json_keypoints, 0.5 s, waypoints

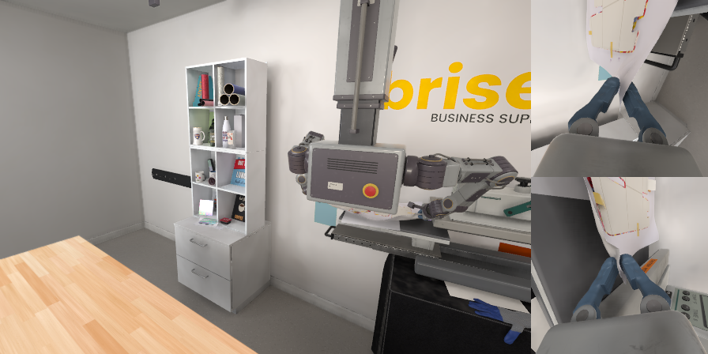R 487 -248 1215, 81 30 -51, 47 17 86, 1. L 484 233 1216, 83 -23 -50, -48 13 -87, 1. Base. Camera -945 -156 1671, 86 47 -22, 48 -88 1
{"right": {"points": [390.2, -284.2, 1275.3, 482.1, -249.8, 1205.4, 492.3, -246.1, 1223.8]}, "left": {"points": [384.3, 260.9, 1275.7, 479.3, 234.3, 1206.6, 489.5, 231.5, 1224.9]}, "base": [0.0, 0.0, 0.000]}

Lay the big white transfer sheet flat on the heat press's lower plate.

{"right": {"points": [372.7, -284.8, 1259.7, 470.2, -251.7, 1197.3, 478.2, -247.7, 1215.2]}, "left": {"points": [361.4, 258.8, 1243.0, 462.2, 232.7, 1182.6, 470.4, 230.1, 1200.7]}, "base": [0.6, 0.2, 0.001]}
